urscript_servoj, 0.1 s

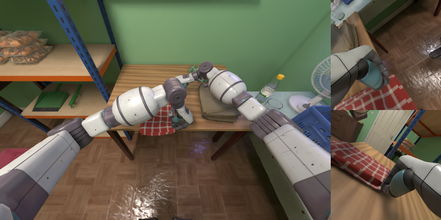R joints 80 28 -52 63 110 -69 -78, 826 -62 806, 1 37 -93, -1 93 37, 0, tips 18 53 153, 30 61 154, 6 68 152. L joints 77 23 -66 110 60 -92 -16, 550 -58 806, 0 38 -92, 2 92 38, 0, tips 20 -48 152, 26 -69 154, 5 -68 153. Torso joints 436. Base. Head 0 52. Camera 212 0 1384, 62 0 -78, 0 -100 0
servoj([1.3999, 0.4810, -0.9071, 1.1007, 1.9136, -1.2126, -1.3556]) # right
rq_move(255) # right
set_thumb([0.018, 0.053, 0.153]) # right
set_index([0.030, 0.061, 0.154]) # right
set_middle([0.006, 0.068, 0.152]) # right
servoj([1.3365, 0.4019, -1.1517, 1.9200, 1.0518, -1.6072, -0.2850]) # left
rq_move(255) # left
set_thumb([0.020, -0.048, 0.152]) # left
set_index([0.026, -0.069, 0.154]) # left
set_middle([0.005, -0.068, 0.153]) # left
set_torso([0.436])
set_base([0.000, 0.000, 0.0000])
set_head([0.0005, 0.9016])

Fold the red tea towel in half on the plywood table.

servoj([1.3954, 0.4784, -0.9023, 1.0948, 1.9192, -1.2131, -1.3650]) # right
set_thumb([0.026, 0.085, 0.137]) # right
set_index([0.028, 0.039, 0.143]) # right
set_middle([0.007, 0.062, 0.149]) # right
servoj([1.3340, 0.4027, -1.1526, 1.9188, 1.0494, -1.6039, -0.2869]) # left
set_thumb([0.025, -0.078, 0.139]) # left
set_index([0.029, -0.046, 0.145]) # left
set_middle([0.007, -0.059, 0.149]) # left
set_base([0.000, 0.000, -0.0001])
